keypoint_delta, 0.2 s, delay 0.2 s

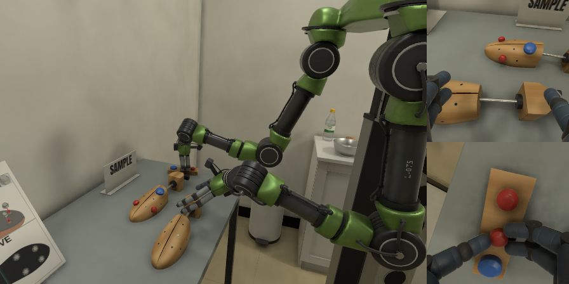R -116 524 1148, -2 100 7, 28 7 -96, 14, tips 0 -16 129, 12 15 129, -12 14 129. L -45 428 738, -79 57 24, 30 2 95, 117, tips 0 68 145, 12 -67 147, -12 -66 146. Base. Camera 543, 2 32 95, 100 -5 0

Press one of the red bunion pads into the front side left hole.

R500500500505501487497499513t500504499i500498500m500499500 L500500500499500496502500504t500500500i500500500m500500500 B500500500
